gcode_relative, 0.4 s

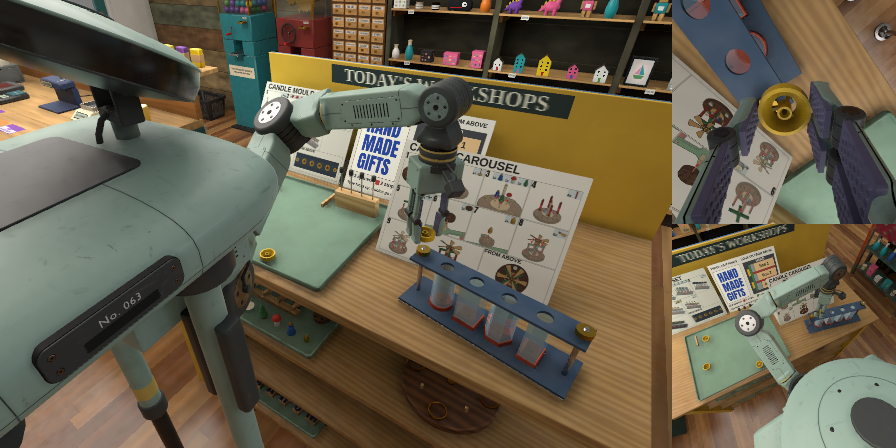R 513 -289 213, -1 1 -100, -68 73 1, 38. Base. Camera -120 -442 652, 72 40 -56, 48 -88 -2

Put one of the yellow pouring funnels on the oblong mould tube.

G91 G1 X-13.4 Y-91.7 Z-10.8 A0.0 B-0.2 C0.3 S28.0
